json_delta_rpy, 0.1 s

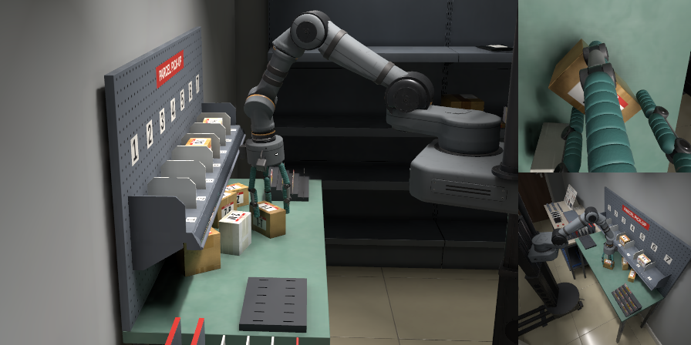R 578 -31 68, -5 -9 -99, -48 -87 11, 77. Camera -175 1602 706, 42 -86 -29, -90 -43 -1

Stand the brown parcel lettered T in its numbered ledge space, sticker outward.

{"arm": {"position": {"x": -0.1, "y": 0.2, "z": 5.1}, "grip": 0.56}}
